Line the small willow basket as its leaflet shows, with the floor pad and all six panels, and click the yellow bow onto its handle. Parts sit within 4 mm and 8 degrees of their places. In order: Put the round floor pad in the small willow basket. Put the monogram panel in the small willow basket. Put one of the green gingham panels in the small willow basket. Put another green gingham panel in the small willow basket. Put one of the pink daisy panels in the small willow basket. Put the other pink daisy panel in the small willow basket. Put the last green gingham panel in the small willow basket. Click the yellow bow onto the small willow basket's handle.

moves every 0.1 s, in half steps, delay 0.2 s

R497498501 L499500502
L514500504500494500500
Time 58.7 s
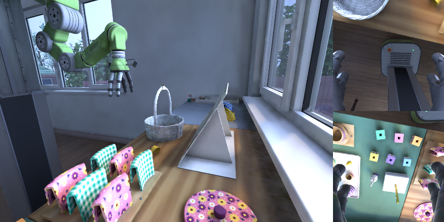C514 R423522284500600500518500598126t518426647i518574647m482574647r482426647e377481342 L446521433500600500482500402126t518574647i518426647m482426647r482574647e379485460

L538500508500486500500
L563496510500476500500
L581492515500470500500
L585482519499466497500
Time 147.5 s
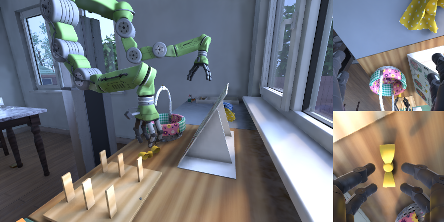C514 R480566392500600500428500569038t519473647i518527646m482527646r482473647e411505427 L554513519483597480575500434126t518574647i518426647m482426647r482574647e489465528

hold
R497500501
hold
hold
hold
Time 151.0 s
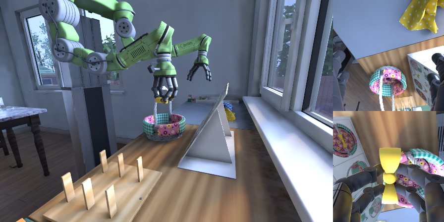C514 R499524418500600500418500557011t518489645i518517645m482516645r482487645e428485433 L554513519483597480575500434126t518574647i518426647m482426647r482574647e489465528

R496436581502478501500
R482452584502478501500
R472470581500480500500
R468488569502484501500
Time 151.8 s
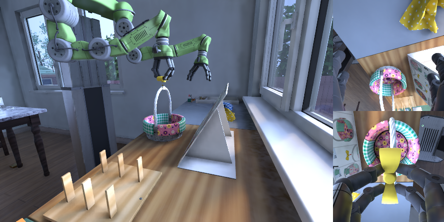C514 R495508449500600499406501535011t518489645i518517645m482516645r482487645e423473444 L554513519483597480575500434126t518574647i518426647m482426647r482574647e489465528

hold
R496498498
hold
R496502498
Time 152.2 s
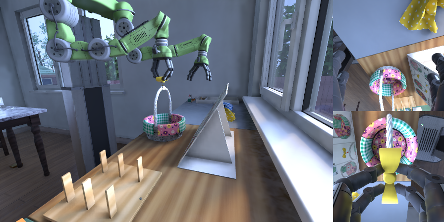C514 R495508449500600500406500534011t518489645i518517645m482516645r482487645e423473444 L554514519483597480575500434126t518574647i518426647m482426647r482574647e489465528

R496508498
R496514498e500508500
R496516498e498506499
R496514498e498504499
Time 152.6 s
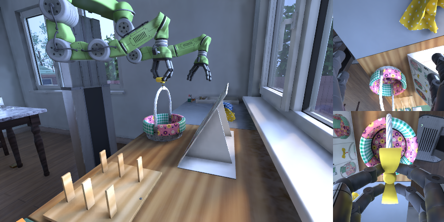C514 R495510449500600500406500534011t518489645i518517645m482516645r482487645e423474444 L554513519483597480575500434126t518574647i518426647m482426647r482574647e489465528

R496512498e498506499
R496512498t500527483i500458472r500540473e500506500
R498506499
hold
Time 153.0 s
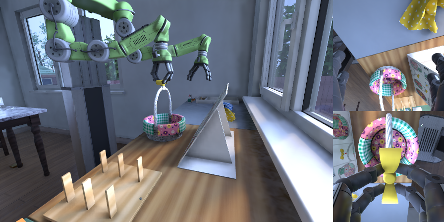C514 R495513449500600500406500534011t518489645i518517645m482516645r482487645e422475444 L554514519483597480575500434126t518574647i518426647m482426647r482574647e489465528

hold
R496506500
R496512500
R496518498e500508500
R496522498e500508500
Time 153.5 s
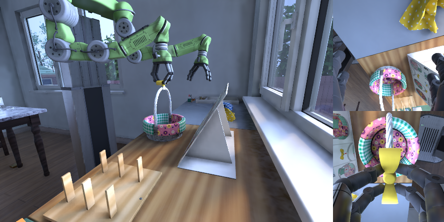C514 R495513449500600500406500534011t518489645i518516645m482516645r482487645e422476444 L554513519483597480575500434126t518574647i518426647m482426647r482574647e489465528

Rt500528483i500460475m500459474r500541472e499508502
R498522499
hold
hold
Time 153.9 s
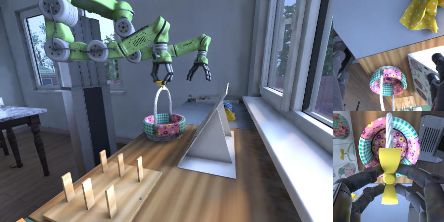C514 R495513449501600500406501534011t518489645i518516645m482516645r482488645e422475444 L554513519483597480575500434126t518574647i518426647m482426647r482574647e489464528

R497510501
R497502501
R497494501
R496488500
R496488500
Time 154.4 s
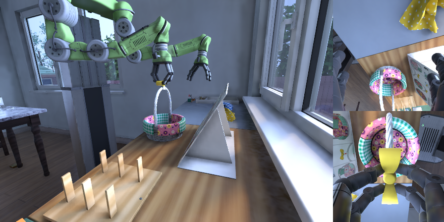C514 R495513449500600500406500534011t518489645i518516645m482516645r482487645e422475444 L554514519483597480575500434126t518574647i518426647m482426647r482574647e489465528

hold
hold
hold
hold
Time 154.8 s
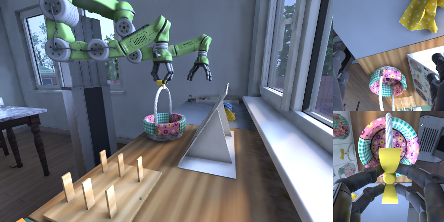C514 R495512449500600500406500534011t518489645i518516645m482516645r482487645e421474444 L554513519483597480575500434126t518574647i518426647m482426647r482574647e488464528

hold
hold
hold
hold
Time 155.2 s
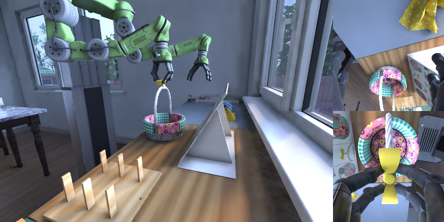C514 R495512449500600500406500534011t518489645i518516645m482516645r482487645e422474444 L554513519483597480575500434126t518574647i518426647m482426647r482574647e489464528

R496502498
R496506498
hold
hold
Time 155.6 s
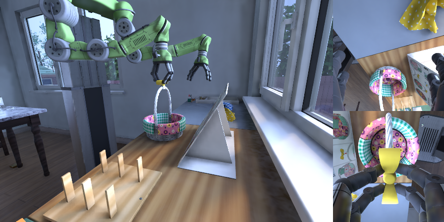C514 R495513449500600500406500534011t518489645i518516645m482516645r482487645e421475444 L554513519483597480575500434126t518574647i518426647m482426647r482574647e488464528

hold
R497500501t500515493i500477490m500476490r500523489
Rt500499500i500499500m500499500r500501500
Ri500501500m500501500r500499500
Rt500499500i500501500r500499500
R498500499t500499499i500501499m500501499r500499499
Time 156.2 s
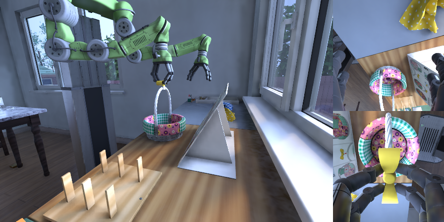C514 R495513449500600500406500534015t518486646i518518646m482518646r482485646e422475444 L554513519483597480575500434126t518574647i518426647m482426647r482574647e489464528

R496498498t500498500i500502500m500502500r500499500
R496496500t500489500i500510500m500509500r500490500
R496494500t500489501i500511501m500510501r500489501
R498494499i500507501m500506501
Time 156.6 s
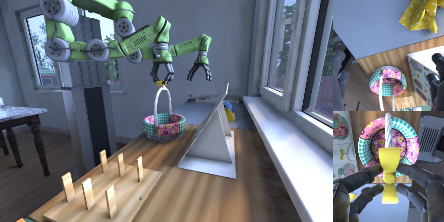C514 R495513449500600500406500534023t518482645i518522645m482522646r482482646e421475444 L554513519483597480575500434126t518574647i518426647m482426647r482574647e489464528

R498492499t501497501i500501501m500501501
R496480498m500499500
R496466498t500499500
R498458495t500499500
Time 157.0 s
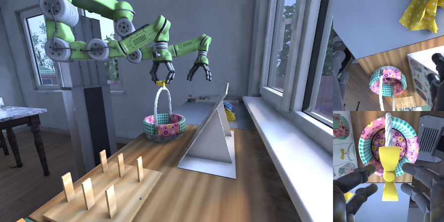C514 R495510449500600500406500534038t518474647i518528646m482527647r482474647e422473444 L554513519483597480575500434126t518574647i518426647m482426647r482574647e489464528

R499456487
R503466468
R506476450
R505488426
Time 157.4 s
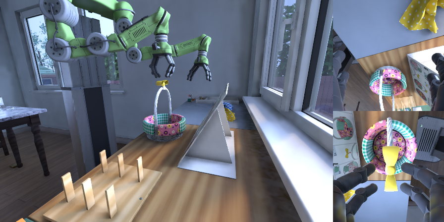C514 R495502446500600500406500534038t518473646i518527647m482527646r482473647e423466443 L554513519483597480575500434126t518574647i518426647m482426647r482574647e489464528

R501494411
R494500408
R490500411
R488502427
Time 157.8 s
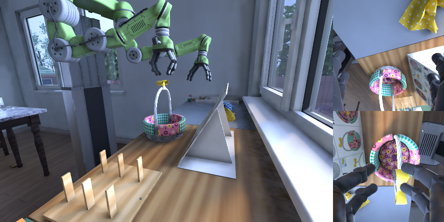C514 R496501428500600501406500534038t518473646i518527647m482527646r482473647e424464437 L554513519483597480575500434126t518574647i518426647m482426647r482574647e488464528

R489504445
R493502471
hold
hold
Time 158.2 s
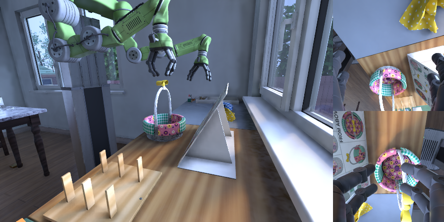C514 R495502416500600501406500534038t518473646i518527647m482527646r482473647e423464432 L554513519483597480575500434126t518574647i518426647m482426647r482574647e488464528

hold
R496500498
hold
hold
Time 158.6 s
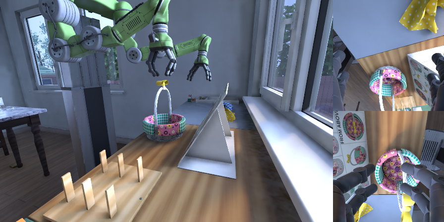C514 R495502416500600500406500534038t518473646i518527647m482527646r482473647e423464432 L554513519483597480575500434126t518574647i518426647m482426647r482574647e488464528

hold
hold
hold
hold
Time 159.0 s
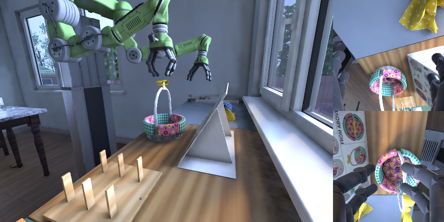C514 R495502416500600500406500534038t518473646i518527647m482527646r482473647e423464432 L554513519483597480575500434126t518574647i518426647m482426647r482574647e489464528

hold
hold
hold
hold
